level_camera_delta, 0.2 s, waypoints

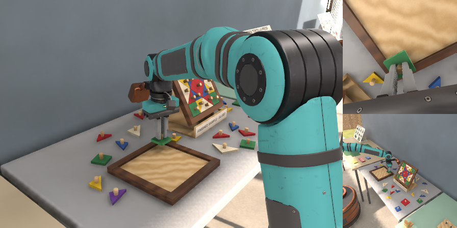R -30 457 912, 0 100 0, -82 0 -58, 11. Base. Camera 526, 0 39 92, 100 -1 0

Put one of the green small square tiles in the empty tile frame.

R501518501500500500489 B500500500
